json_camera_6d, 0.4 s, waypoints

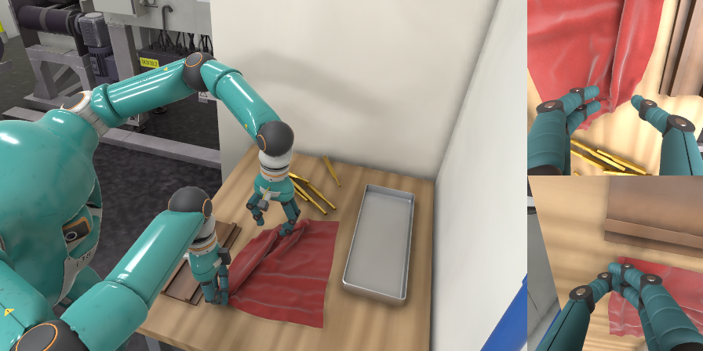R -91 249 800, 15 83 54, 13 -55 82, 0, tips 0 7 141, 12 -1 146, -12 -5 144. L 21 113 920, -1 80 60, -93 -24 30, 42, tips 0 31 146, 12 -29 147, -12 -28 146. Base. Camera 1583, 1 -80 -60
{"right": {"position": [-0.091, 0.249, 0.800], "rotation": [-0.980, 0.050, 0.193, 0.134, -0.553, 0.822], "gripper": 0.000, "thumb": [0.000, 0.007, 0.141], "index": [0.012, -0.001, 0.146], "middle": [-0.012, -0.005, 0.144]}, "left": {"position": [0.021, 0.113, 0.920], "rotation": [-0.378, 0.555, -0.741, -0.926, -0.235, 0.295], "gripper": 0.042, "thumb": [0.000, 0.031, 0.146], "index": [0.012, -0.029, 0.147], "middle": [-0.012, -0.028, 0.146]}, "base": [0.000, 0.000, 0.000]}

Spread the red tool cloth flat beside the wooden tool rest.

{"right": {"position": [-0.091, 0.249, 0.800], "rotation": [-0.980, 0.049, 0.193, 0.134, -0.554, 0.822], "gripper": 0.000, "thumb": [0.000, 0.019, 0.133], "index": [0.012, -0.019, 0.136], "middle": [-0.012, -0.017, 0.137]}, "left": {"position": [0.018, 0.145, 0.925], "rotation": [-0.377, 0.554, -0.742, -0.926, -0.234, 0.296], "gripper": 0.028, "thumb": [0.000, 0.025, 0.145], "index": [0.012, -0.024, 0.146], "middle": [-0.012, -0.024, 0.145]}, "base": [0.000, 0.000, 0.000]}
